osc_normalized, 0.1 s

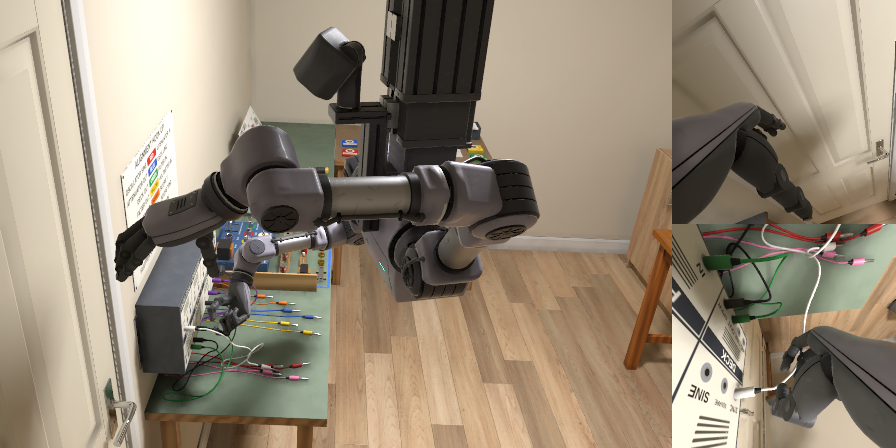R 426 -275 1038, 74 67 -6, -35 30 -89, 7, tips 16 31 108, 22 62 109, 5 44 75, -11 40 66, -27 37 59. L 503 367 1621, 13 -18 -98, -98 15 -16, 96, tips 15 12 123, 26 -105 124, 5 -106 125, -16 -106 122, -40 -102 103. Base. Camera 481 1174 2103, -22 -86 -47, -97 23 4

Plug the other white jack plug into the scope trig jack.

[-0.101, -0.016, -0.023, -0.094, -0.147, 0.141, 0.85, 0.000, 0.000, 0.000, 0.000, 0.000, 0.000, 0.000, 0.000, 0.000, 0.000, 0.000, 0.000, 0.000, 0.000, 0.000, 0.000, 0.000, 0.000, 0.000, 0.000, 0.000, -1.00, 0.000, 0.000, 0.000, 0.000, 0.000, 0.000, 0.000, 0.000, 0.000, 0.000, 0.000, 0.000, 0.000, 0.000, 0.000, 0.000, 0.000, 0.000]
